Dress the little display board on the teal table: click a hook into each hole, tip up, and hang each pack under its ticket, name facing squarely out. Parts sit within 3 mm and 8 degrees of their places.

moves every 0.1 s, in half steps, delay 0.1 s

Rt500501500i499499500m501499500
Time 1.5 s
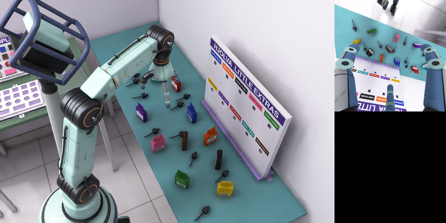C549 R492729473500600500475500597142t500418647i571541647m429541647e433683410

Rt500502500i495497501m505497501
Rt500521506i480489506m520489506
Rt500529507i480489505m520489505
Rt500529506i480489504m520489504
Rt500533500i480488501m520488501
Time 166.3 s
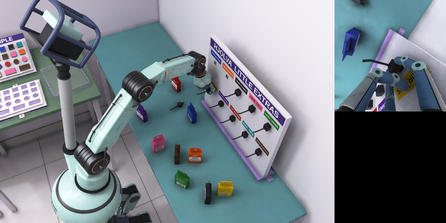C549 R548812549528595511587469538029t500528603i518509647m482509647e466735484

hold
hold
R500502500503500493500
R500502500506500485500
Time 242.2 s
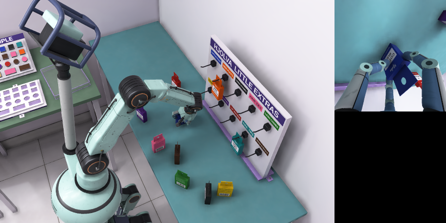C549 R517835523483591537460459582047t500490647i538519647m462519648e465726468

hold
R500496500500504500500
R500484500500510500500
R501468504500522500500
R503450510500534500500
R509426517500546500500
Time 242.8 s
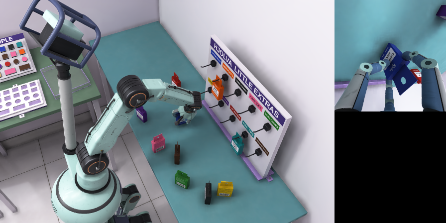C549 R517833523485591538465459584046t500490647i538518648m462518648e462723466

R511404523500556500500
R512392529500560502500
R512390529500558502500
R515394530500558500500
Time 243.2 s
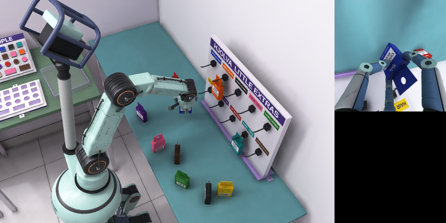C549 R519815527500591541498459591046t500490647i538518648m462518648e451716462

R515394530500558500500
R514400528500556502500
R514406526500556502500
R514418526500558500500
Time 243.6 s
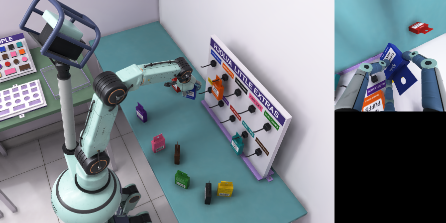C549 R523792533516591537536459584046t500490647i538518648m462518648e443713460

R514428524500560500500
R513448520500560500500
R514468514500556500500
R512484510502542500500
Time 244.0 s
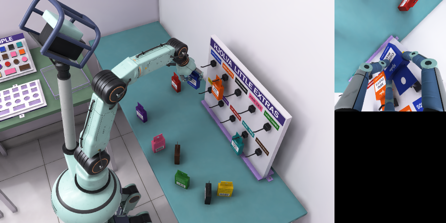C549 R526774539532592525571460557046t500490647i538518648m462518648e443713463

R509494507502528500500
R505498503500514500500
hold
hold
